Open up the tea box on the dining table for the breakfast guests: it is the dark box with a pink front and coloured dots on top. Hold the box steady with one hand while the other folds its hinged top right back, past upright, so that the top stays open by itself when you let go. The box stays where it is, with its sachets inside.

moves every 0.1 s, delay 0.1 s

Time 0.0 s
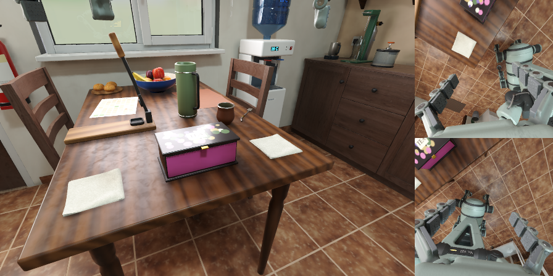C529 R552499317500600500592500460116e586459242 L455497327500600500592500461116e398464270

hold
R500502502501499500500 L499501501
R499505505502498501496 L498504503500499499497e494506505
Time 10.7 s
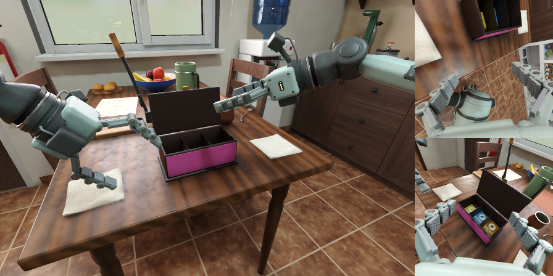C529 R513537366420542542547501588116e611526272 L465559333555576533574437522116e369500255

hold
hold
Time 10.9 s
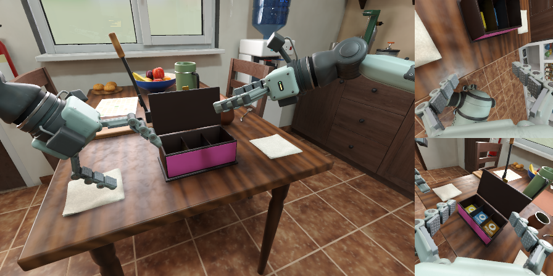C529 R513537366420542543547500588116e611526272 L465559333555576533574437522116e369500255

hold
hold
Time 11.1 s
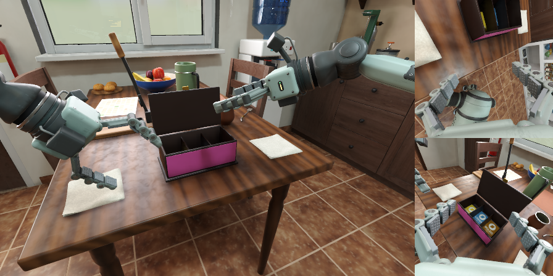C529 R513537366420542543547500588116e611526272 L465559333555576533574437522116e369500255

hold
hold
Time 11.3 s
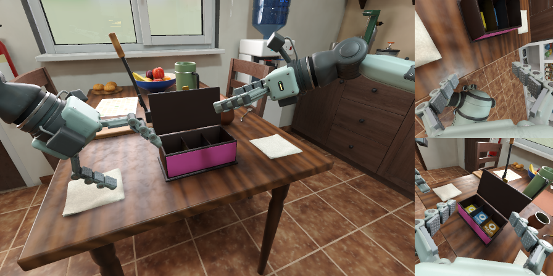C529 R513537366420542543547500588116e611526272 L465559333555576533574437522116e369500255

hold
hold
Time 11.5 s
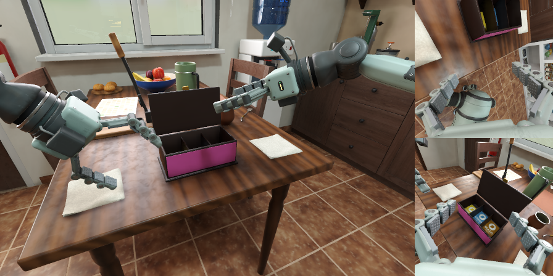C529 R513537366420542543547500588116e611526272 L465559333555576533574437522116e369500255

done
